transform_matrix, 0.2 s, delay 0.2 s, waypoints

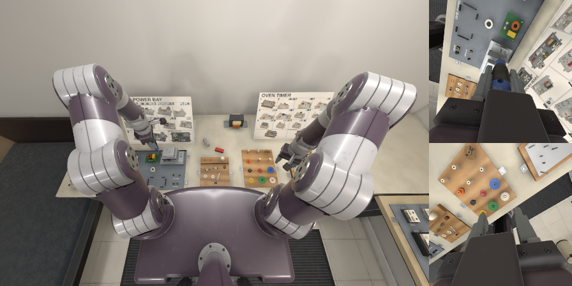R 309 -330 208, 0 0 -100, -47 -88 0, 52. L 417 302 211, -1 1 -100, 97 25 -1, 32. Base. Camera 31 -1 906, 49 0 -87, -1 -100 0
right matrix: 0.885 -0.466 0.004 0.309 -0.466 -0.885 -0.002 -0.330 0.005 0.000 -1.000 0.208; gripper: 0.052
left matrix: -0.250 0.968 -0.012 0.417 0.968 0.250 0.007 0.302 0.010 -0.010 -1.000 0.211; gripper: 0.032
base: 0.000 0.000 0.000

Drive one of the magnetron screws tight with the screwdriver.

right matrix: 0.885 -0.466 0.004 0.309 -0.466 -0.885 -0.003 -0.329 0.005 0.001 -1.000 0.209
left matrix: 0.631 0.776 -0.004 0.419 0.776 -0.631 -0.002 0.302 -0.004 -0.002 -1.000 0.208; gripper: 0.000
